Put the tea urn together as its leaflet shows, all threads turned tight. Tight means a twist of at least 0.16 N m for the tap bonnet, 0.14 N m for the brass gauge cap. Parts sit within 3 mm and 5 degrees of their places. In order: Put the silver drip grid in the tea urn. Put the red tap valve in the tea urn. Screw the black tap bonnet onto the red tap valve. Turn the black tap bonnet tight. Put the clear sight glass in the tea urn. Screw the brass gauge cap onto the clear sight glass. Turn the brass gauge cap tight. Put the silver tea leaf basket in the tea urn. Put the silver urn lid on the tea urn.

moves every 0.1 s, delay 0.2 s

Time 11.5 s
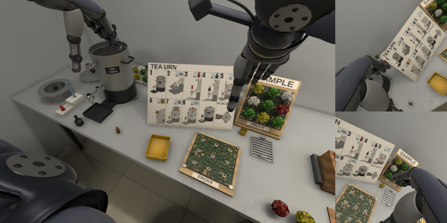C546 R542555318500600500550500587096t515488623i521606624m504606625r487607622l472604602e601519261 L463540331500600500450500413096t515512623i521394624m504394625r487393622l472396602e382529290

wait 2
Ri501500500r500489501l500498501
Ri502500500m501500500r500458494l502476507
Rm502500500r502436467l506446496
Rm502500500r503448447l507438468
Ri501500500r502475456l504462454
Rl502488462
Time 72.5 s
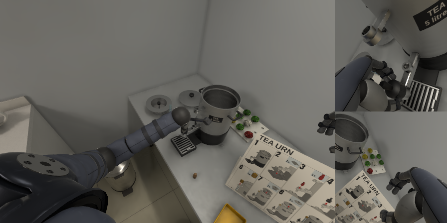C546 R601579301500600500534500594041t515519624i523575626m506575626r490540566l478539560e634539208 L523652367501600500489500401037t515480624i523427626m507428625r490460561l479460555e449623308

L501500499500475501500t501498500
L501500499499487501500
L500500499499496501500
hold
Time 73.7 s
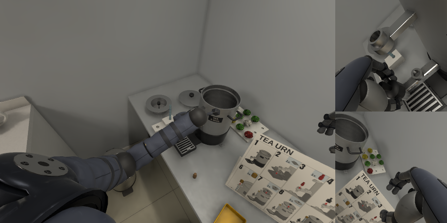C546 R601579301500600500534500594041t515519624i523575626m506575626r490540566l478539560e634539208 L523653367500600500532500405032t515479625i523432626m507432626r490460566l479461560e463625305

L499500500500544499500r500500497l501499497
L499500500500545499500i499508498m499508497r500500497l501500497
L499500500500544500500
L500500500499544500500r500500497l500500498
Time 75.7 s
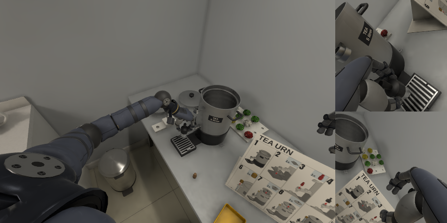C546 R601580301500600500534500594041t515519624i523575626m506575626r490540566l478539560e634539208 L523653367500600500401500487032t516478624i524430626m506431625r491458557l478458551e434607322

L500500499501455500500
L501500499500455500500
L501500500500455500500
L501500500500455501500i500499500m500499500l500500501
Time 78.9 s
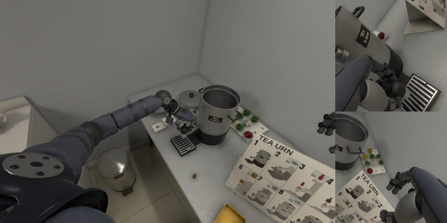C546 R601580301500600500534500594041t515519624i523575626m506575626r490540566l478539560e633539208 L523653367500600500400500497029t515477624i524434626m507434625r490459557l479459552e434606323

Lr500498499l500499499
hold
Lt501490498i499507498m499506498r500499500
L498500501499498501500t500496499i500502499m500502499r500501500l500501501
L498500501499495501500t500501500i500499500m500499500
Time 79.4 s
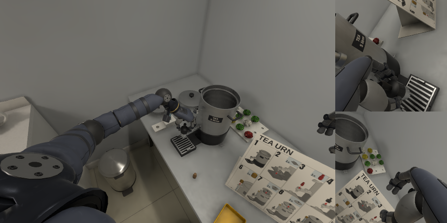C546 R601579301500600500534500594041t515519624i523575626m506574626r490540566l478539560e633539208 L523653367501600500400501505029t516477624i524434626m507434625r490457556l478458551e436605324

L498500501500488501500t500502500i500498500m501498500r500501500
L499500500500479500500t500504500i500497500m500497500
L499500500500468500500
L499500500500459501500t500501500
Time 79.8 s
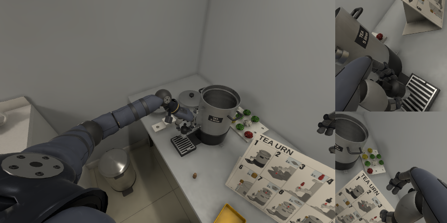C546 R601579301500600500534500594041t515519624i523575626m506574626r490540566l478539560e633539208 L523653367500600500400500491033t515479624i525431626m507431626r490458556l478459552e435605323

L500500500500455500500t500499500i499499500
L501500500501454500500i499500500
L501500500501454501500i499500500m500499500r500500501
L501499500500454501500t500499500i500498500r500501504l501500502
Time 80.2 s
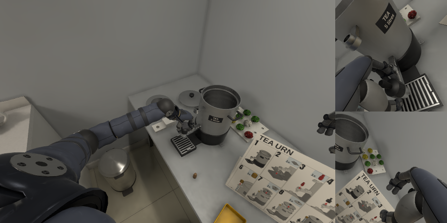C546 R601579301500600500534500594041t515519624i523575626m506575626r490540566l478539560e634539208 L523653367500600499424499435036t515480624i524429626m507429626r490458556l478459552e432610318

L501500500500454500500l501502503
L500500500501454501500i500499500r500503504l501501505
L500500499500454501500r500501505
L501500499500455501500t500499500r500500504l500500503
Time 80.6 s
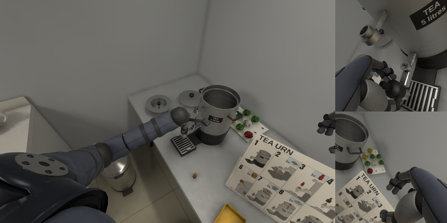C546 R601579301500600500534500594041t515519624i523575626m506575626r490540566l478539560e634539208 L523653367501600500484500401037t515480624i524427626m507428626r490459560l478460554e443620311

L501501499500464502500r500499503
L501500499500475501500t500498500l500500501
L501500499499486501500t500499500
hold
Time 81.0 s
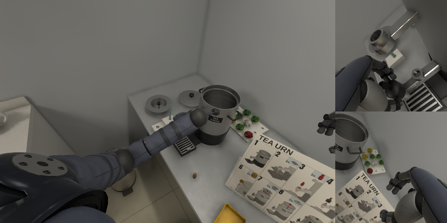C546 R601579301500600500534500594041t515519624i523575626m506575626r490540566l478539560e633539208 L523653367500600500542500409037t515480624i524427626m507428626r490460564l478461558e462623307

hold
hold
L500500500500500500500
hold
L500500500500501500500t500495500i500507500m500506500r500500501l501501502
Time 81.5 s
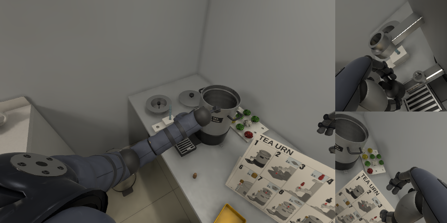C546 R601579301500600500534500594041t515519624i523575626m506575626r490540566l478539560e634539208 L523653367500600500550500413036t515479624i524427626m507428626r490460565l478460558e466623307

L500500500500503500500
L499500500500508500500t499500500i500507500m500506500r500500501
L499500500500515500500t500498499i500503499m500502499
L500501500500526500500t500492498i499505498m500504498r500500499l500499499
L500501499500538499500t501485497i499506498m500505498r500500497l500500497e460497507
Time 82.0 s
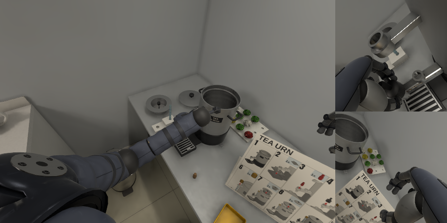C546 R601579301500600500534500594041t515519624i523575626m506575626r490540566l478539560e634539208 L523653367500600500544500410031t515478625i524432626m507432626r490460566l479461560e465623307

L500500499500544499500t501483496i499507498m500506498l501500497
L500500500499545500500i499508498r500500497l501500497
L500500500499546500500t500485497r500500497l501499497
L500500500500546499500
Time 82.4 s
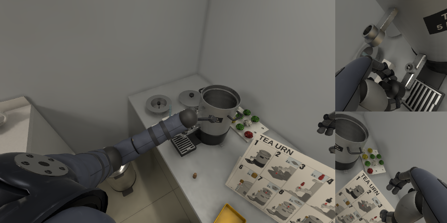C546 R601579301500600500534500594041t515519624i523575626m506575626r490540566l478539560e634539208 L523653367500600500493500400029t516477624i524433626m507433625r490460563l479461557e449622309

L499500500500546499500r500500497l500500498
L499500500499545499500r500500497l500500498
L499500500499545499500
L499500500499546499500
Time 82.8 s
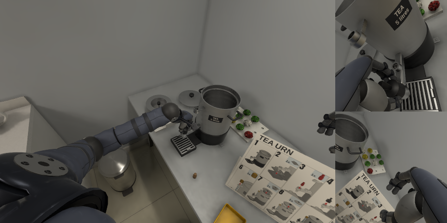C546 R601579301500600500534500594041t515519624i523575626m506574626r490540566l478539560e634539208 L523653367499600500430500429029t515476624i524433626m507432625r490460560l479460554e434614315

L499500501499540499500m499507498r500499498l500499498
L499500501499531499500
L500500500500520500500
L500500500500509500500r499499499l500499499
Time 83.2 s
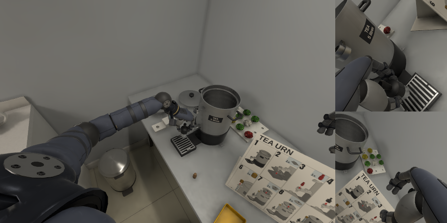C546 R601579301500600500534500594041t515519624i523575626m506575626r490540566l478539560e634539208 L523653367500600500402500480029t515476624i524432626m507432625r490460558l479460553e433605323

hold
hold
L499500501500498500500t500489497i499507498m500505498r500499500
L499500501500495500500t500496499i500502499m500502499
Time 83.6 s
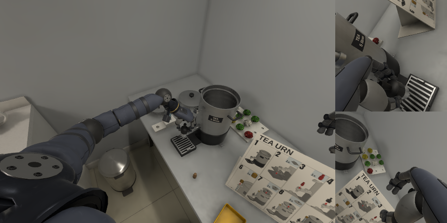C546 R601579301500600500534500594041t515519624i523575626m506575626r490540566l478539560e634539208 L523653367500600500400500505029t516476624i524433626m506433625r490459556l478459551e435604325

L499500501500488500500t500501500i500499500m500499500r500501500
L499500501500479501500t500502500i500498500m500498500r500501500
L499500500500468501500t500503500i500497500m500497500
L500500499500460500500
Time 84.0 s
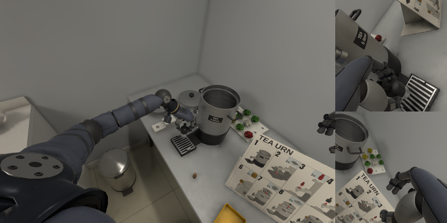C546 R601579301500600500534500594041t515519624i523575626m506575626r490540566l478539560e633539208 L523653367500600500400500495030t515477624i524431625m506432625r490458556l478459551e434605324

L500500499500456500500
L501500500500454500500
L502500500501453500500
L501500500501453500500t500499500i499499500m500499500r500500502l501502502
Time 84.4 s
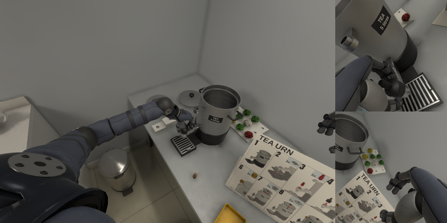C546 R601579301500600500534500594041t515519624i523575626m506575626r490540566l478539560e634539208 L523653367499600499418499442036t515480624i524428626m506429625r490459556l478459551e431609319

L500500499500453501500r500501506l501502505
L501500499500453501500r500501505l500501504
L501500499500453501500l500501503
L501500499500454501500r500500502l500500502
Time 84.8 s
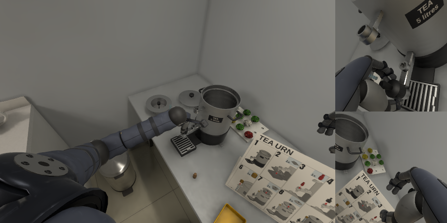C546 R601579301500600500534500594041t515519624i523575626m506575626r490540566l478539560e634539208 L523653367501600500477500403036t515479624i524428625m506428625r490460559l479460553e443619312

L501500499500462501500r500500502
L501500499500473501500l500500502
L501500499499485501500r500500502
hold
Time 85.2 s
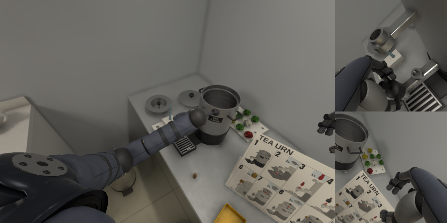C546 R601579301500600500534500594041t515519624i523575626m506574626r490540566l478539560e633539208 L523653367501600500542500409037t515479624i523427625m506428626r490460563l478461556e462623308

Ll501500501
hold
hold
hold
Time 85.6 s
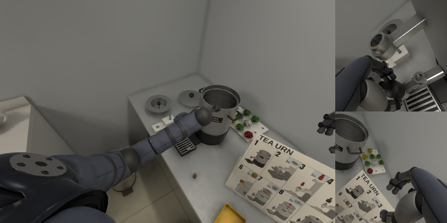C546 R601579301500600500534500594041t515519624i523575626m506575626r490540566l478539560e634539208 L523653367500600500553500415036t515479624i523427625m506428626r490460565l479461558e467622307

hold
L500500499r500500501l500500501
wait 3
L500500500500501500500t500495500i500505500m500505500
L500500500500504500500
L500500500500512500500i500505500m500505500
L500500500500521500500t500498499i500501499m500502499e476500504
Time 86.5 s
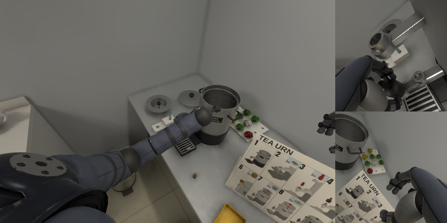C546 R601579301500600500534500594041t515519624i523575626m506575626r490540566l478539560e634539208 L523653367500600500553500415035t515478624i523428626m506429626r490460566l479461559e467622307

L499500500500533500500t500493498i500504499m500504498r500499499l500500499
L499500500500542500500t500487497i499506498m500506497r500500497l500500497
L500500500500546499500t500486497i499507499l501500497
L500500500500547499500t500486497m500506498r500500497e455484512
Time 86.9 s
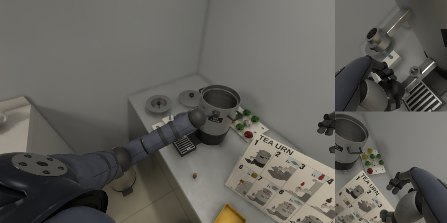C546 R601579301500600500534500594041t515519624i523575626m506575626r490540566l478539560e634539208 L523653367499600500523500403031t516477624i524431625m506431625r490460565l479461559e457622309

L500500500500547499500r500500497l501499498
L500500500499547499500l500500498
L500500500499547499500r500500497l500500498
L500500501500546499500r500500497l500500498
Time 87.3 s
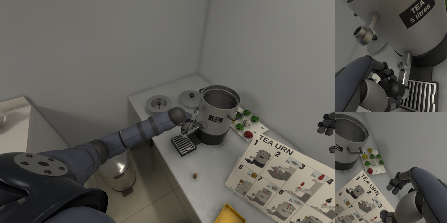C546 R601579301500600500534500594041t515519624i523575626m506574626r490540566l478539560e634539208 L523654367499600500454500411029t516475624i523432625m506432625r490460562l479461556e438616314

L500500501500545499500
L500500501499544499500
L500500501499536499500t499487497r500499498l500499498
L500500500500527499500
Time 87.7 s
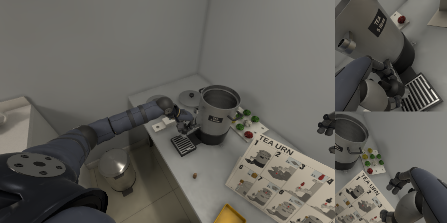C546 R601579301500600500534500594041t515519624i523575626m506574626r490540566l478539560e634539208 L523654367499600500407500463029t516475624i523432625m505432625r490460559l479460553e431606321

L500499500500516500500
Lr499499499l500499499
hold
hold
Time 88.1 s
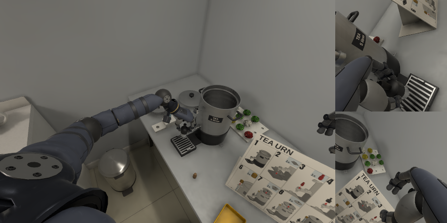C546 R601579301500600500534500594041t515519624i523575626m506575626r490540566l478539560e634539208 L523654367500600500400500504029t516475624i523432626m505432625r491459557l479459551e434603325

Lr500498500
Lt499489498i500505499m501505499r500499500
L501500500500499500500t500496499i500502499m500502499
L501500500500496500500t500501500i500499500m500499500r500501500
L500500500500488500500t500502500i499498500m499498500
L500500500500479500500i500497500m500497500
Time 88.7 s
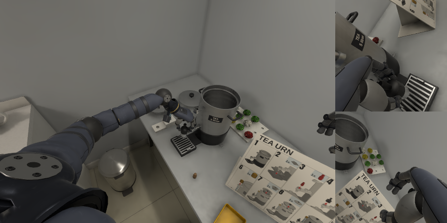C546 R601579301500600500534500594041t515519624i523575626m506575626r490540566l478539560e634539208 L523653367500600500400500504029t516476624i524432625m506432625r490458556l478459551e435603325

L500500500500469500500t500501500i500498500e491512487
L500500500500460500500
L500500499501455500500
L500500499501452500500t500499500i500499500r500501501l500501501
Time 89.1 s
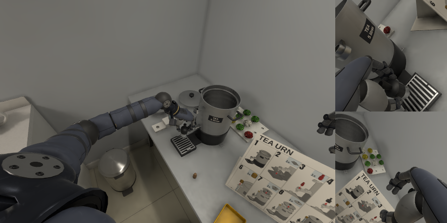C546 R601579301500600500534500594041t515519624i523575626m506575626r490540566l478539560e634539208 L523654367500600500404500473035t515478624i524429625m506429625r490459556l478459551e431605322

L501500500500451500500r500501502l500501503
L500500501500450501500t499500500r500501506
L500500500500450501500t500501500l501502503
L501500499501451501500l501502503
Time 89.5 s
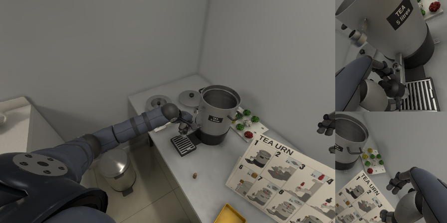C546 R601579301500600500534500594041t515519624i523575626m506574626r490540566l478539560e634539208 L523653367501600499445500416035t515478624i524428625m506428625r490459557l478459552e436615315

L500501499500451502500t501500500r500500502
L500500499500451502500r500500502
L501500499500458501500t500499500r500500502l500500502
L500500499500468501500r500500502
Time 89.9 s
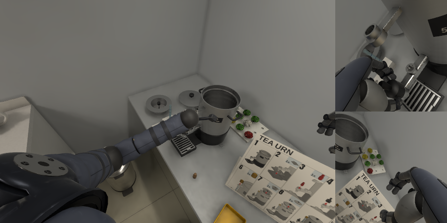C546 R601579301500600500534500594041t515519624i523575626m506575626r490540566l478539560e634539208 L523654367501600500518500402036t515479624i524428625m506428625r490460562l479462556e455623309

L500500499500481502500m501499500r500500502
Ll501500502
hold
hold
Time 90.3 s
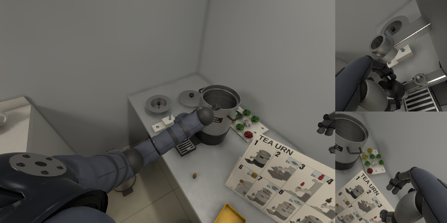C546 R601580301500600500534500594041t515519624i523575626m506574626r490540566l478539560e633539208 L523654367500600500562500422035t515478624i524428625m506428625r490460565l478462557e470622307

Lt500499500i500502500m500501500l500499501
Lt500495500i500505500m500505500
Li500505500
Li500505500m500505500
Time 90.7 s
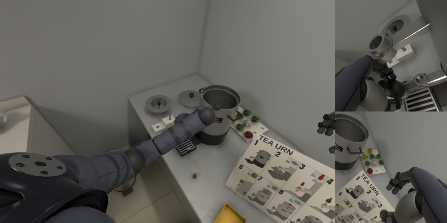C546 R601579301500600500534500594041t515519624i523575626m506574626r490540566l478539560e634539208 L523654367500600500563501422035t515478624i524429625m507428625r490460566l479461559e471622307

Lt500494499i500503499m500502499
Lt501485496i499507498m499506497r500500498l500500498
Lt502477493i498510497m499509496r500500497
L500500500500507499500i498511497l501500497
L499500500500518499500t502477493i499512497m500511497r500500497
L499500501500532500500r500500497l501499497e465501506
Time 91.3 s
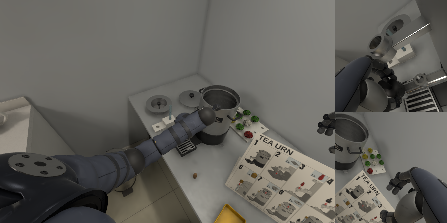C546 R601580301500600500534500594041t515519624i523575626m506575626r490540566l478539560e634539208 L523654367499600500563501422029t515475624i524431625m506431625r490460564l479461558e471622307

L499500501500543500500
L499500501499549500500m500510497r500500497l500500498
L500500501499550500500t501477493i498511497l500500498
L500500501500550499500r500499497l500500498e452483513
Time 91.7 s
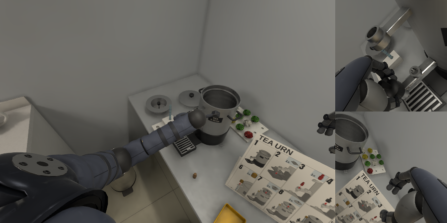C546 R601579301500600500534500594041t515519624i523575626m506574626r490540566l478539560e634539208 L523654367500600500522500402028t516475624i524432625m506432625r490460561l479460555e457623309

L500500500500551499500
L500500500499550499500l500499498
L500500500499548499500
L500500501499541499500r499499499
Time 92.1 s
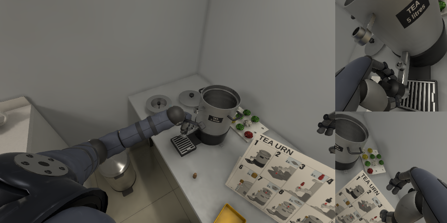C546 R601579301500600500534500594041t515519624i523575626m506575626r490540566l478539560e634539208 L523654367499600500448500415028t516475624i524432625m506432625r491459558l479460553e437616314

L500500501499532499500
L500500500500527499500
L500500499500525499500t496477493i499512497m500508497r500499499l500499499
L500500499499524500500
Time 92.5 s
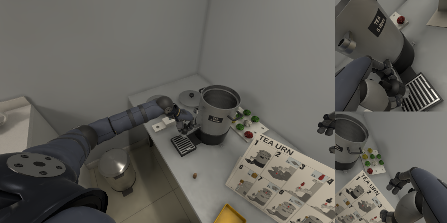C546 R601579301500600500534500594041t515519624i523575626m506575626r490540566l478539560e634539208 L523654367499600500408499461028t519475624i523432625m506433625r490459557l479459551e431607321

L500500499499525500500
L500499500500519499500t493478493r500499500
hold
Lt490478493m501509497
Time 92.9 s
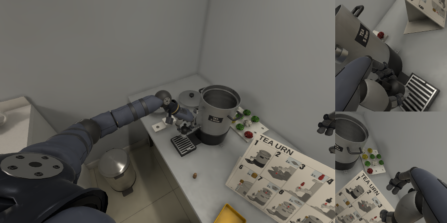C546 R601579301500600500534500594041t515519624i523575626m506574626r490540566l478539560e634539208 L523654367500600500400500497027t521474624i524432625m505432625r490458556l478458551e434604325

hold
hold
Lt489478493
hold
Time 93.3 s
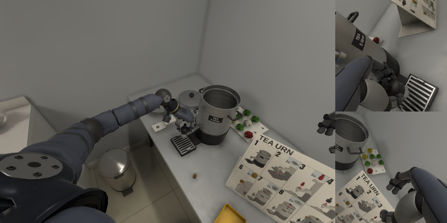C546 R601579301500600500534500594041t515519624i523575626m506575626r490540566l478539560e634539208 L523654367501600500400501504027t521474624i524432625m506432625r490457556l478458550e435603325

L500500500500506500500
L500500501500513500500t488478492i499511497
L501500500500513500500
hold
hold
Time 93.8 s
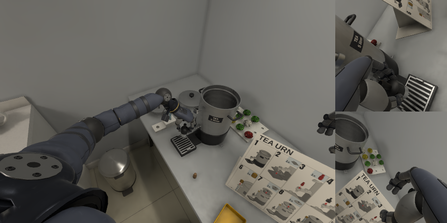C546 R601579301500600500534500594041t515519624i523575626m506575626r490540566l478539560e634539208 L523654367501600500401501512028t518475624i524432625m506432625r490457556l478458550e437603326

Lt494479493i499511497m501507497
Lt496490498i499505499m500504499
Lt500501500i500499500m499500500
L500499499t500502500i500498500m500498500
Lt499502500i500497500m500497500
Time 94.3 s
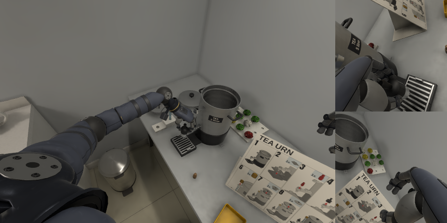C546 R601579301500600500534500594041t515519624i523575626m506575626r490540566l478539560e634539208 L523654367501600500401501517029t517476624i524431625m506433625r490457556l478458550e438603326

Lt499503500i500496500m501496500
L500500500t499504500i500496500m501495500r500501502l500501502
Lt499503500r500503504l500501503
Lt499501500r500502506l501502506
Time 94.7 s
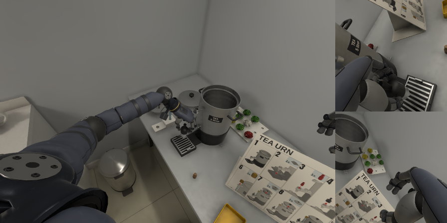C546 R601579301500600500534500594041t515519624i523575626m506574626r490540566l478539560e634539208 L523653367501600500402501518036t517479625i524428626m506429625r490457556l478458551e438603326

Lr500501504l500501503
Lr500500502
Lr500500502l500500502
hold
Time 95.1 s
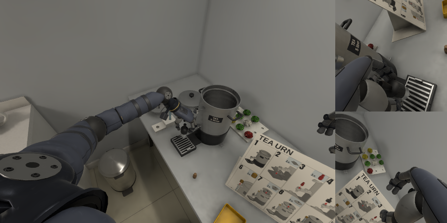C546 R601579301500600500534500594041t515519624i523575626m506574626r490540566l478539560e634539208 L523653367501600500402501518040t516481625i524426625m506426625r490460562l478460555e438603326

L500500500500497500500t499500500r500500502
L500500500500492500500r500500502l500500502
L499500500500485501500r500500502
L499500500500478501500r500500502
L500499500500474500500l501500501
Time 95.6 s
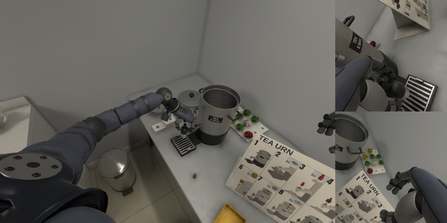C546 R601579301500600500534500594041t515519624i523575626m506575626r490540566l478539560e634539208 L523654367500600500400500509040t515481625i524426625m506426625r490460564l478460558e437603326

L500499500501472499500
L500500500501471500500l501501501
L500500500500471500500
L501499499500472500500
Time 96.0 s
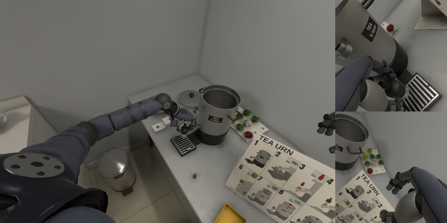C546 R601579301500600500534500594041t515519624i523575626m506575626r490540566l478539560e634539208 L523653367500600500405500469040t515481625i524426625m506426625r490460566l479460559e431605322

L500499499500472500500
L500499500500471500500
L500500500500471500500
L501500500500472500500
